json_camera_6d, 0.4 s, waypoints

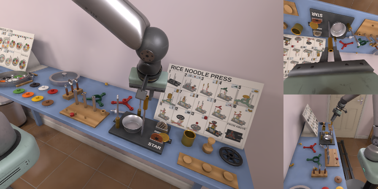R 18 6 512, -2 53 85, -99 -15 7, 17. Base. Camera 490, 9 -85 -51
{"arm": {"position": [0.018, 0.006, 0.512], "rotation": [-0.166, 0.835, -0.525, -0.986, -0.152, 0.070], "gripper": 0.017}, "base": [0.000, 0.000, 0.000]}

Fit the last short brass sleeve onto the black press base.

{"arm": {"position": [0.009, 0.085, 0.559], "rotation": [-0.167, 0.835, -0.524, -0.986, -0.152, 0.071], "gripper": 0.000}, "base": [0.000, 0.000, 0.000]}
